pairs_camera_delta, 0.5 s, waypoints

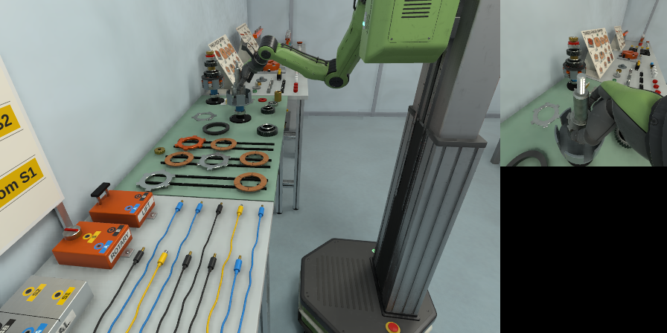R -46 -347 1276, -46 79 40, -8 -48 87, 28, tips 18 17 125, 16 76 125, 6 45 63, -10 43 55. Base. Camera 1303, -4 -86 -51

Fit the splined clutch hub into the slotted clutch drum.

position x=+1 y=+24 z=+12 rotation rx=-0.1 ry=-1.5 rz=-1.0 grip=-14 thumb thumb_x=+1 thumb_y=+11 thumb_z=-2 index index_x=+1 index_y=-12 index_z=-2 middle middle_x=+0 middle_y=+0 middle_z=+0 ring ring_x=+0 ring_y=-1 ring_z=+1 | base forward=+0 left=+0 turn_left=+0.0
